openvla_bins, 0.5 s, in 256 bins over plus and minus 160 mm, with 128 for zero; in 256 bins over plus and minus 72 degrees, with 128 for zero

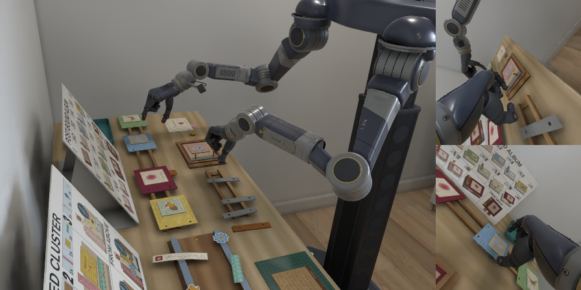R -228 -96 1387, -37 87 34, -77 -8 -64, 44, tips 15 7 125, 15 87 126, 6 43 74, -10 40 66, -22 39 59. L -6 36 1230, -42 80 44, 22 56 -80, 20, tips 17 -22 106, 17 -71 108, 6 -44 74, -10 -40 66, -22 -40 59. Base. Camera 639, 4 -90 -44

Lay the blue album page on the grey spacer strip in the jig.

96 149 125 124 138 146 122 128 128 128 128 128 128 128 128 128 128 128 128 128 128 128 149 154 92 130 126 145 54 128 128 128 128 128 128 128 128 128 128 128 128 129 128 129 128 128 128
